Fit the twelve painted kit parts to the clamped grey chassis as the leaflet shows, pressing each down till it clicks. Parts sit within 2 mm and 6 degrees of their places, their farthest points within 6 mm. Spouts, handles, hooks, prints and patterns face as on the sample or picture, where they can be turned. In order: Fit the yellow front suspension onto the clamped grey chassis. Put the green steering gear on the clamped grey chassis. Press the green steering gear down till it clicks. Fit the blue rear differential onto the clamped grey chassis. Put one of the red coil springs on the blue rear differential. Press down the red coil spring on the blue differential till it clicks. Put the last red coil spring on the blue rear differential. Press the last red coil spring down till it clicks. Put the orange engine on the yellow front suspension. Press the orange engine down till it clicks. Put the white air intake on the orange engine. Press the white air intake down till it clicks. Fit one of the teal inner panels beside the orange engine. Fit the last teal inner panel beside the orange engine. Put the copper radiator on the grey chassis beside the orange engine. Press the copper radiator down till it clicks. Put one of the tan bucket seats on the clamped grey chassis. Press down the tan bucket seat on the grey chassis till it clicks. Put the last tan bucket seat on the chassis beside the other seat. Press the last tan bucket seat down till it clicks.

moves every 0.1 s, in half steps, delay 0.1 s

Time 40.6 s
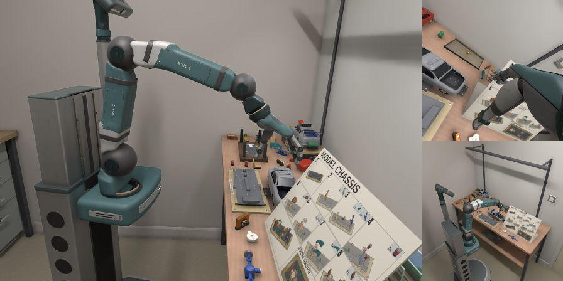C518 R550575446500600500598500482096t515488623i521606624m504606625e436504462

hold
R500498500
R500492500e500492500
R500486500e500484500
R500478500e500476500
R500472500e500470500
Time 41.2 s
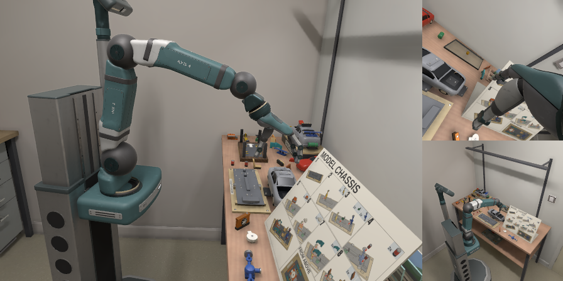C518 R550573446500600500598500482096t515488623i521606624m504606625e436501462

R500464500e500462500
R500458500e500458500
R500452500e500456500
R500446500e497456500
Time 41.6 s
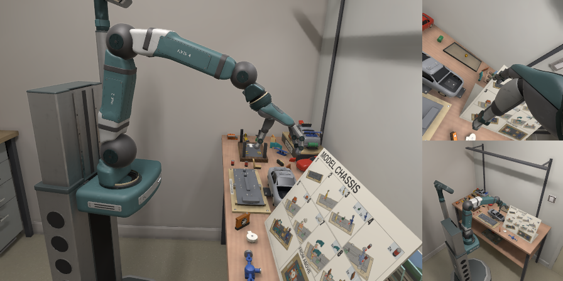C518 R550565446500600500598500482096t515488623i521606624m504606625e436493462

R500448500e497456500
R500452500e500458500
R500458500e500458500
R500458500e500458500
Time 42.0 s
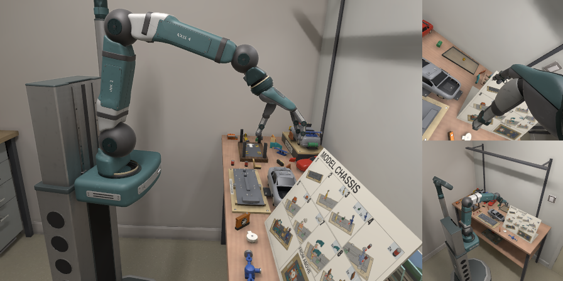C518 R550555446500600500598500482096t515488623i521606624m504606625e436486462

R498462499e500458500
R500460500e500458500
R500458500e500458500
R500458500e500458500
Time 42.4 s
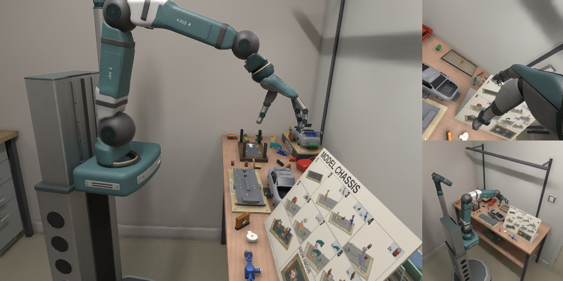C518 R550545446500600500598500482096t515488623i521606624m504606625e436474462

R500460500e500458500
R500458500e500458500
R500458500e500458500
R500456500e500458500
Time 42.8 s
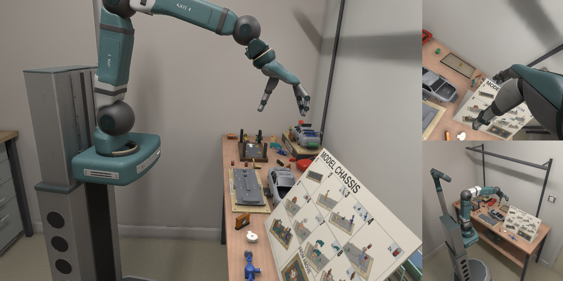C518 R550537446500600500598500482096t515488623i521606624m504606625e436467462

R500458500e500458500
R501458498e500458500
R500460500e500458500
R500458500e500458500
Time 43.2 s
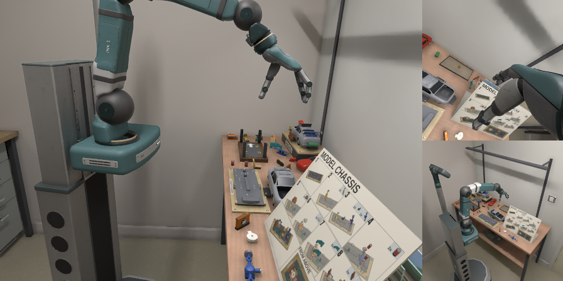C518 R550527446500600500598500482096t515488623i521606624m504606625e436456462

R500460500e500458500
R500458500e500458500
R500456500e500458500
R500458500e500458500
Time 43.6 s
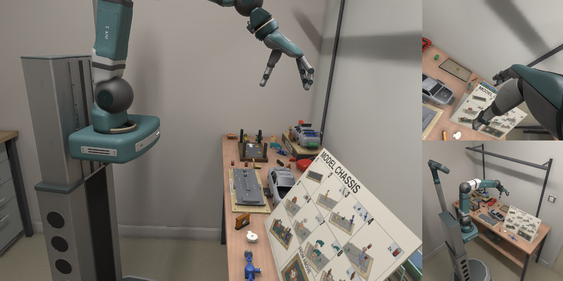C518 R550518446500600500598500482096t515488623i521606624m504606625e436447462

R498460499e500458500
R498460499e500458500
R500456500e500458500
R500458500e500458500
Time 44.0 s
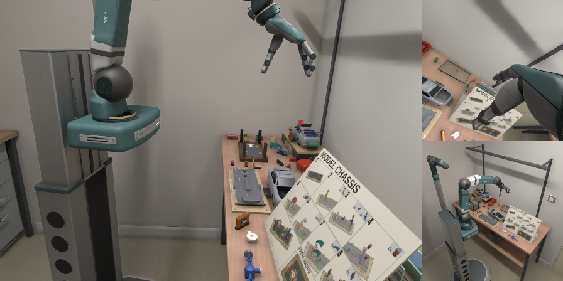C518 R550509446500600500598500482096t515488623i521606624m504606625e436438462

R500458500e500458500
R500458500e500458500
R500458500e500458500
R500458500e500458500
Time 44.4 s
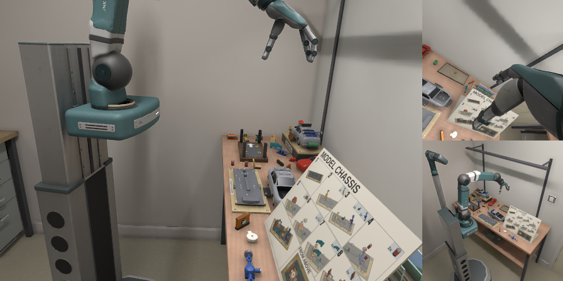C518 R550501446500600500598500482096t515488623i521606624m504606625e436431462

R500458500e500458500
R500462500e501458498
R500468500e503458500
R501476498e503466500
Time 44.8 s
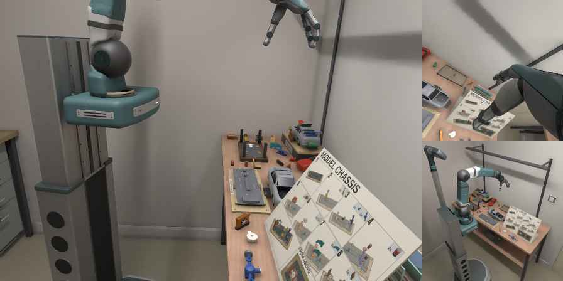C518 R550491446500600500598500482096t515488623i521606624m504606625e436420462

R501484498e503478500
R500492500
hold
hold
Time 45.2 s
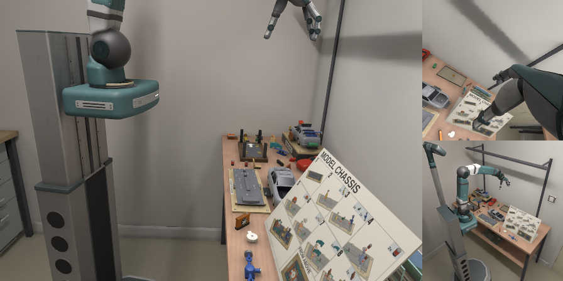C518 R550489446500600500598500482096t515488623i521606624m504606625e436417462

hold
hold
B500500502
B500500508
B500500518
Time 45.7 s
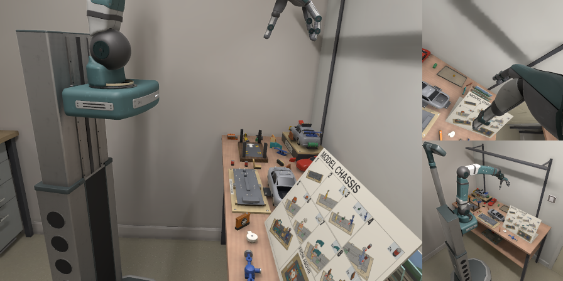C518 R551489447500600500598500483096t515488623i521606624m504606625e436417463

B500500528
R499498502 B500500537
B500500545
B500500553
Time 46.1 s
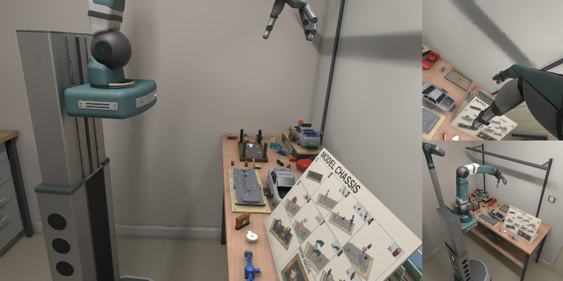C518 R552488459500600500600500491096t515488623i521606624m504606625e436417464

R502500501 B500500560
R500500503 B500500567
B500500572
B500500576
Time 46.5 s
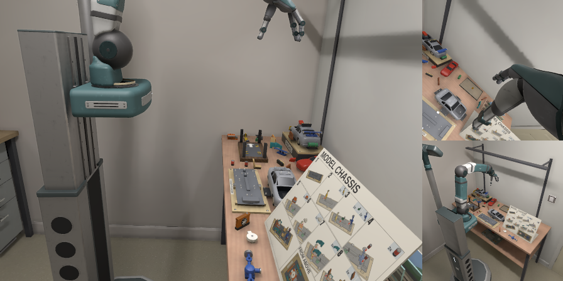C518 R551488486500600500600500510096t515488623i521606624m504606625e437417469

B500500579
B500500581
B500500582
B500500582
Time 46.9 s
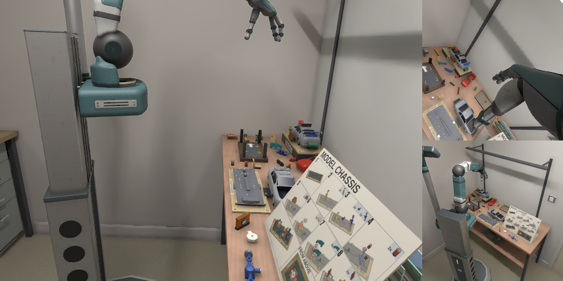C518 R541488522500600500593500536096t515488623i521606624m504606625e435417476

B500500581
B500500579
B500500576
B500500571
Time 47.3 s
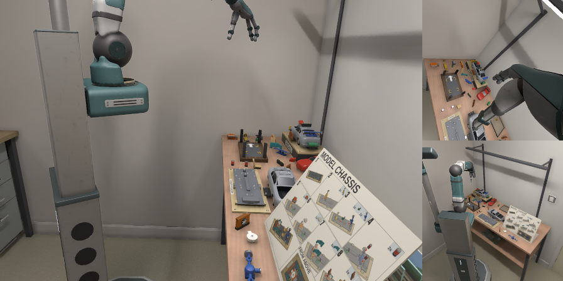C518 R524488551500600500582500557096t515488623i521606624m504606625e432417482

B500500566
B500500559
B500500552
B500500544
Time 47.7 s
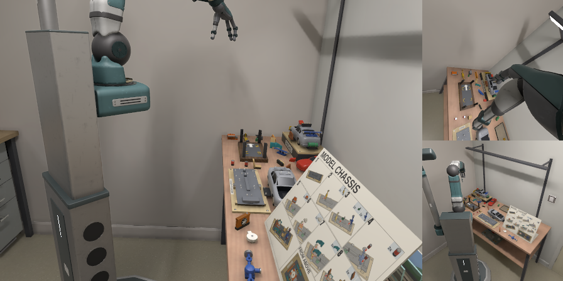C518 R507488570500600500570500571096t515488623i521606624m504606625e429417485

B500500536
R501500498 B500500527
B500500517
R503500500 B500500508
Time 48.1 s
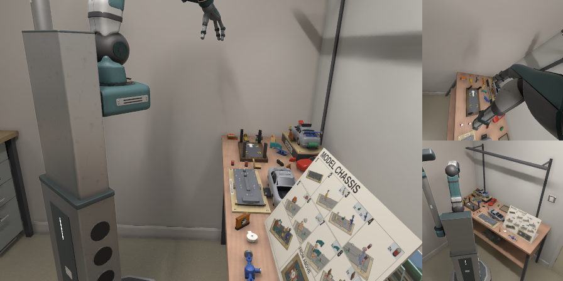C518 R498488578500600500564500577096t515488623i521606624m504606625e427417487

B505500505
B516500509
B530500518
B542501527
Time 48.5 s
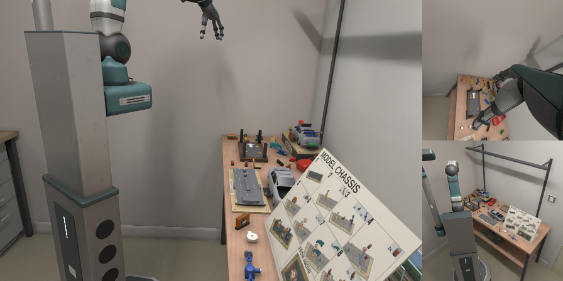C518 R498488585500600501562500579096t515488623i521606624m504606625e431417492

B552502533
R499500502 B559502537
B562502537
B562502538
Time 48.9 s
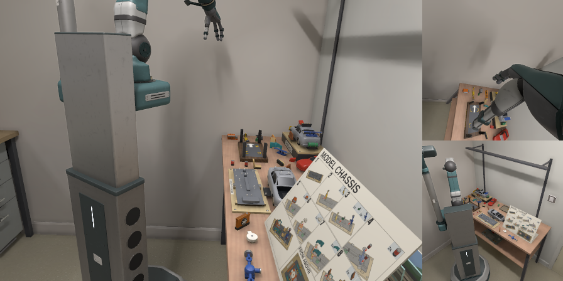C518 R500488610500600500554500584096t515488623i521606624m504606625e439417508

B560502537
B554502534
B545501528
B534501520
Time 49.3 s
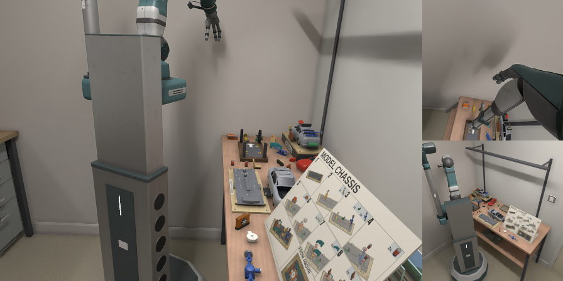C518 R499489641500600500544500590096t515488623i521606624m504606625e452417535

B521500513
R500498494 B509500505
hold
hold
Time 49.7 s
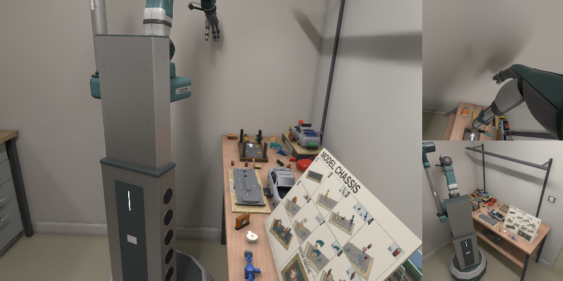C518 R498488647500600500542500591096t515488623i521606624m504606625e454417541

hold
hold
hold
Rt500496499i500505498m500502499
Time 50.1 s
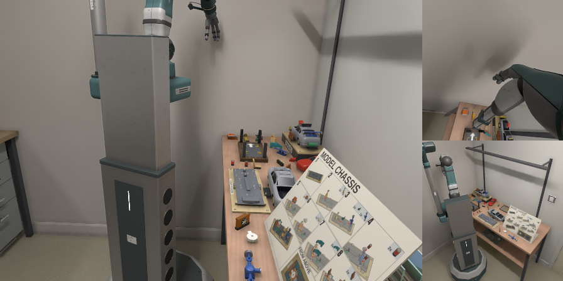C518 R498488647500600500542500591096t515488623i521606624m504606625e454417541

Rt500488495i500514493m500509495
Rt499482489i500519487m500516490
Rt501481487i500518487m500516489
Rt504486488i500513489m500515488
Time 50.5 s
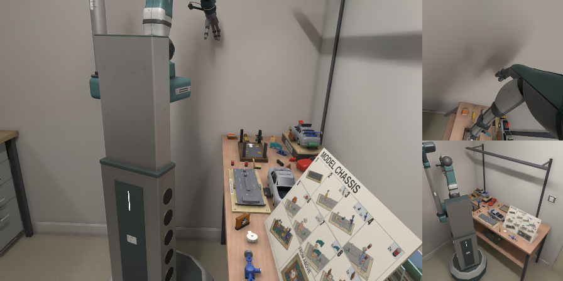C518 R498488647500600500542500591096t515470613i521623614m504621616e454417541

Ri500507493
Rt502497496
Rt497500498m500502498
R501506498t497505504i500495504m500496504
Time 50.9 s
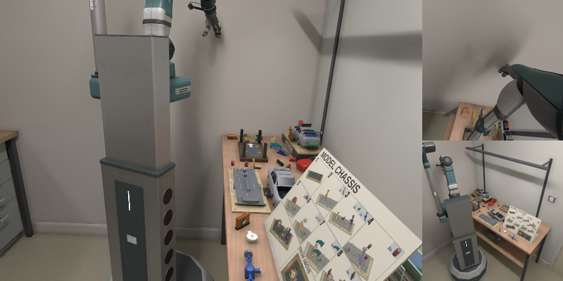C518 R498488647500600500542500591096t518463606i521630607m504630608e454417541

R505526491500498497500
R512554484499494492500
R517582475500490487500t499500500m500499500
R520604467499488486500t500504502i500495503m500497501
